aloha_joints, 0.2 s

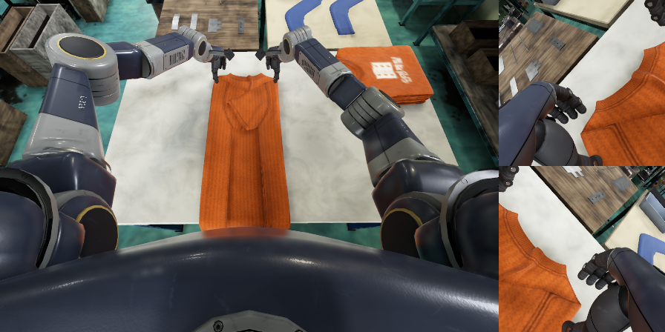R joints 8 65 -64 33 49 -45 10, 723 -93 861, 0 0 -100, 97 26 0, 59, tips 15 10 124, 21 84 125, 4 84 125, -12 85 122, -27 87 109. L joints 12 80 -117 35 97 -30 15, 723 121 861, 1 0 -100, -97 26 -1, 60, tips 15 -9 125, 21 -84 126, 4 -84 126, -13 -84 122, -28 -87 109. Torso joints 618. Base. Head 0 69. Camera 92 0 1452, 36 0 -93, 0 -100 0
[0.203, 1.395, -2.035, 0.617, 1.687, -0.517, 0.254, 0.62, 0.015, -0.009, 0.125, 0.021, -0.084, 0.126, 0.004, -0.084, 0.126, -0.013, -0.084, 0.122, -0.028, -0.087, 0.109, 0.137, 1.128, -1.121, 0.581, 0.856, -0.782, 0.170, 0.62, 0.015, 0.010, 0.124, 0.021, 0.084, 0.125, 0.004, 0.084, 0.125, -0.012, 0.085, 0.122, -0.027, 0.087, 0.109, 0.618, 0.000, 0.000, 0.000, 0.000, 1.200]

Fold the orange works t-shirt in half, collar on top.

[0.219, 1.395, -2.057, 0.653, 1.661, -0.498, 0.296, 0.63, 0.015, -0.009, 0.125, 0.021, -0.084, 0.126, 0.004, -0.084, 0.126, -0.013, -0.085, 0.122, -0.028, -0.087, 0.109, 0.175, 1.112, -1.175, 0.647, 0.851, -0.784, 0.221, 0.62, 0.015, 0.009, 0.124, 0.021, 0.084, 0.125, 0.004, 0.084, 0.125, -0.012, 0.085, 0.122, -0.027, 0.087, 0.109, 0.617, 0.000, 0.000, 0.000, 0.001, 1.200]
